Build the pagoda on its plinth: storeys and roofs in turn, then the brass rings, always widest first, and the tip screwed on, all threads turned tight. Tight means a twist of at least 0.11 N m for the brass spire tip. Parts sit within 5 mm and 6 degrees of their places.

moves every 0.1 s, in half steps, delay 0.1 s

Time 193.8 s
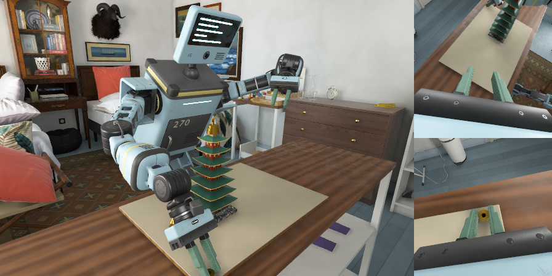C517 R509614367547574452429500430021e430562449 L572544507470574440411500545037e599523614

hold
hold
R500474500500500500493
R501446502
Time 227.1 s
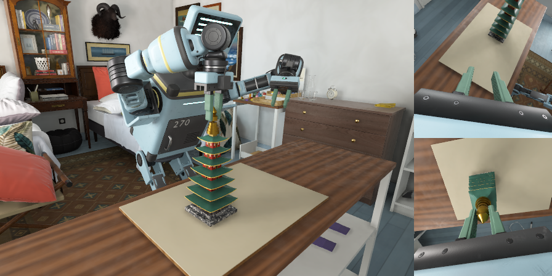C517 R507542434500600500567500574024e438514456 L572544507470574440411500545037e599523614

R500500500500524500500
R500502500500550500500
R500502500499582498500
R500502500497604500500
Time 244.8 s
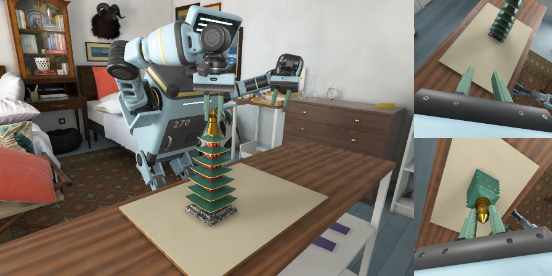C517 R507542434500600500401500514025e436503461 L572544507470574440411500545037e599523614

hold
R500500500500516500500
R500500500500532500500
R500500500498540501500
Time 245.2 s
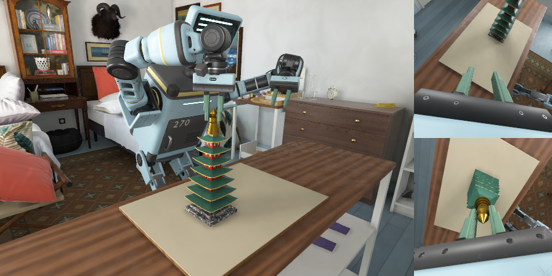C517 R507542434500600500403500525025e436503461 L572544507470574440411500545037e599523614

R500500500498544501500e502504499
R500500500500544500500
R500500500500544500500
R500500500500544500500
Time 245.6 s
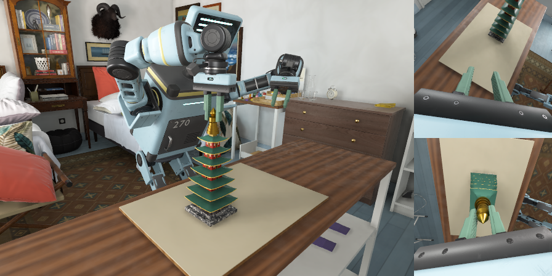C517 R507542434500600500416500555024e436503461 L572544507470574440411500545037e599523614

R500500500500544500500
R500500500500544500500
R500500500500542500500
R500500500500526500500
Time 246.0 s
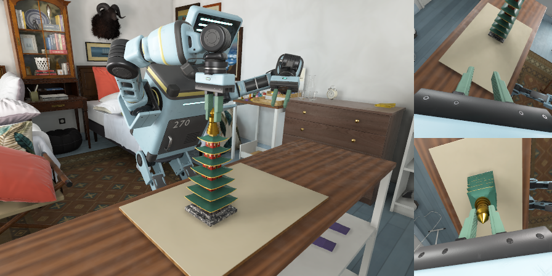C517 R507542434500600500437500578025e436502462 L572544507470574440411500545037e599523614

R500500500500510500500e499506496
hold
hold
R500500500500502500536
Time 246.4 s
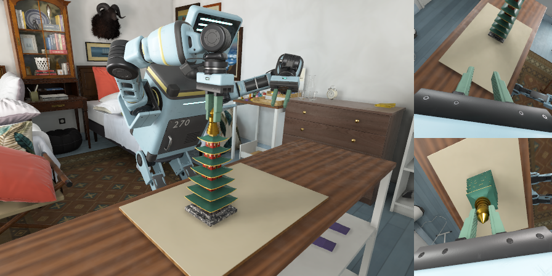C517 R507542434500600500440500580024e436503461 L572544507470574440411500545037e599523614

hold
hold
hold
hold
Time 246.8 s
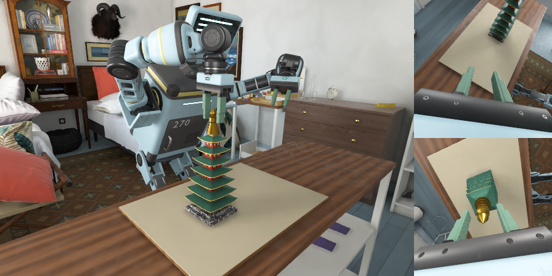C517 R507542434500600500441500580060e436503461 L572544507470574440411500545037e599523614

hold
R500496500
R500480500
R500460500
R498444501
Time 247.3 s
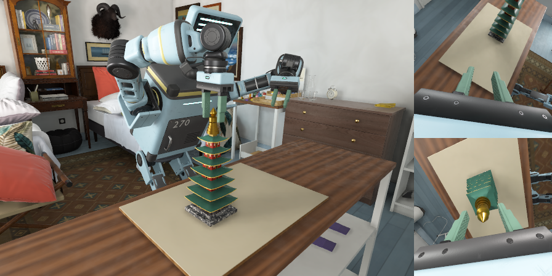C517 R507540434500600500441500581060e437502462 L572544507470574440411500545037e599523614

R493442504499500496500
R478462508494500487500
R463482512491500479500
R455494514490500475500e395522483
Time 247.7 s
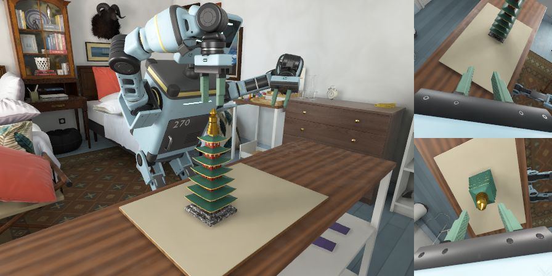C517 R504530435507600497441506580060e429499463 L572544507470574440411500545037e599523614

R456498516490500472500e400538479
R459500516491500474500e405548483
R457498517491500474500e415550488
R456498516491500474500e418552492
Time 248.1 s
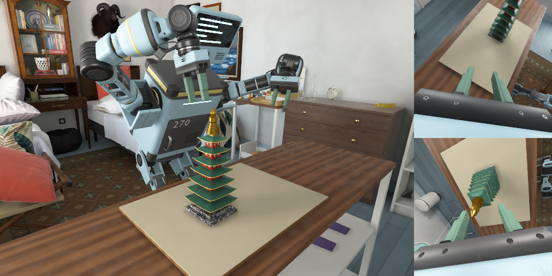C517 R494529439527596490444524579060e408509459 L572544507470574440411500545037e599523614

R456498516491500474500e421554498
R457498517490500475500e429556502
R459498516491500476500e434558505
R465498514492500478500e445552506
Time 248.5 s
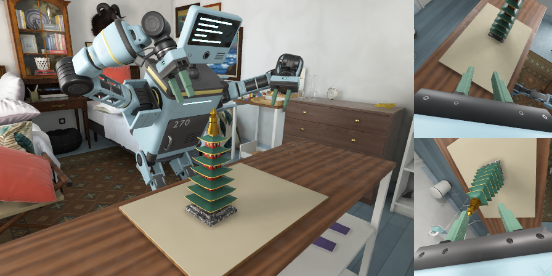C517 R484529443547586482451542576060e392521460 L572544507470574440411500545037e599523614

R472498510494500484500e458542506
R484500506498500491500
hold
hold
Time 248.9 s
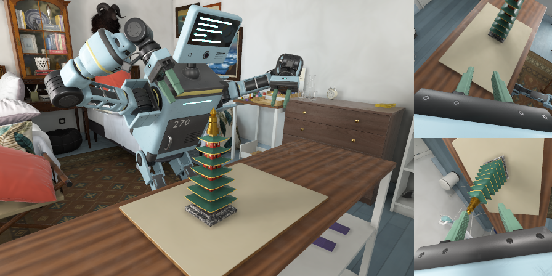C517 R480529445554582479455548575060e386527461 L572544507470574440411500545037e599523614

hold
hold
hold
hold
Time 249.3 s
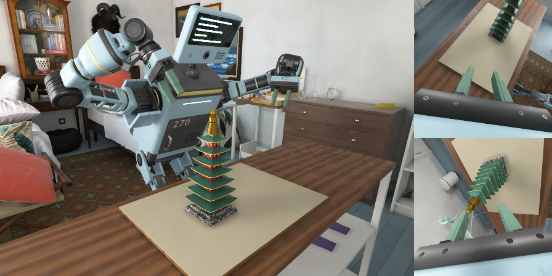C517 R480528445554582480455548575060e386526461 L572544507470574440411500545037e599523614

hold
hold
hold
hold
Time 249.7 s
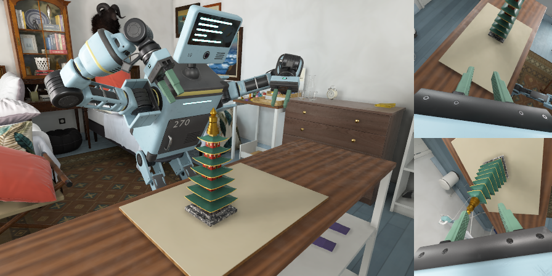C517 R480528445554582480455548575060e386526461 L572544507470574440411500545037e599523614

hold
hold
hold
hold
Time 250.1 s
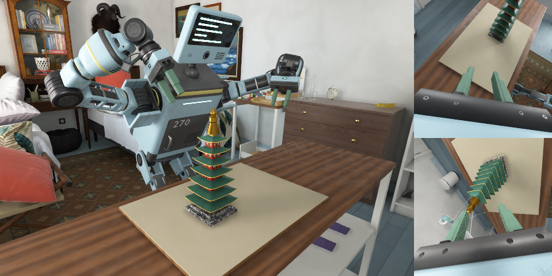C517 R480528445554582480455548575060e386526461 L572544507470574440411500545037e599523614

done
